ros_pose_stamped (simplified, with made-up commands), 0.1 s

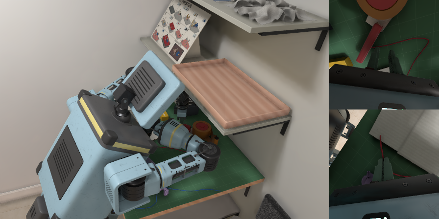R 229 85 870, -30 31 -90, 72 70 0, 2. L 548 118 902, 9 0 -100, -58 -81 -5, 24. Base. Camera -210 -863 1861, 44 69 -58, 86 -50 7
right_pose: {position: {x: 0.2294, y: 0.0854, z: 0.8702}, orientation: {x: -0.380, y: -0.898, z: -0.087, w: 0.203}}
right_gripper: {position: 0.0018}
left_pose: {position: {x: 0.5476, y: 0.1182, z: 0.9018}, orientation: {x: -0.951, y: 0.307, z: -0.045, w: 0.012}}
left_gripper: {position: 0.0238}
base: {forward: 0.0000, left: 0.0000, turn_left: 0.000}

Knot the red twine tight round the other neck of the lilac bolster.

right_pose: {position: {x: 0.2295, y: 0.0852, z: 0.8703}, orientation: {x: -0.380, y: -0.898, z: -0.087, w: 0.203}}
right_gripper: {position: 0.0000}
left_pose: {position: {x: 0.5203, y: 0.1096, z: 0.9043}, orientation: {x: -0.974, y: 0.203, z: -0.098, w: 0.000}}
base: {forward: -0.0002, left: 0.0001, turn_left: 0.000}
